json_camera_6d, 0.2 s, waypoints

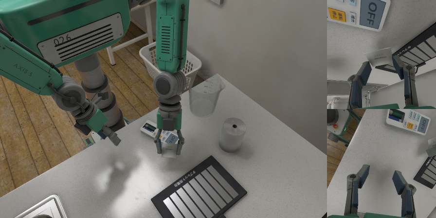R -170 93 751, 34 61 71, 77 25 -59, 51. L 18 129 746, -1 93 36, 99 4 -9, 47. Base. Camera 729, -5 -64 -77
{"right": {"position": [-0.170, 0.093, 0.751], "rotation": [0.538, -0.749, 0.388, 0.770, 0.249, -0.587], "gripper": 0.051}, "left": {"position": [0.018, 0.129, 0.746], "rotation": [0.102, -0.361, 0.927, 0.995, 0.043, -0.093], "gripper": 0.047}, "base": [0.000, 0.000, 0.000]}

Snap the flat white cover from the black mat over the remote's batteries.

{"right": {"position": [-0.171, 0.092, 0.751], "rotation": [0.538, -0.748, 0.389, 0.770, 0.248, -0.588], "gripper": 0.051}, "left": {"position": [-0.014, 0.086, 0.783], "rotation": [-0.322, -0.296, 0.899, 0.918, -0.329, 0.220], "gripper": 0.042}, "base": [0.000, 0.000, 0.000]}
